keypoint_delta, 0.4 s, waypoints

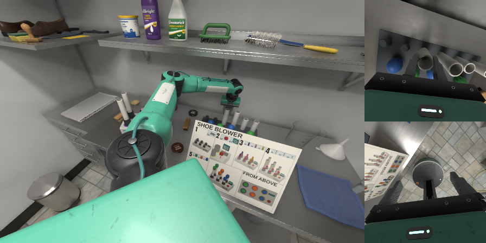R 419 296 66, 0 100 0, 42 0 -91, 110. L 310 522 724, 8 97 25, 96 0 -29, 32. Base. Head 65 40. Camera 654, 0 65 76, 100 0 0

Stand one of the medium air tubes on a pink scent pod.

R500500499500500501500500501 L488427501469500510530500491 B500500500
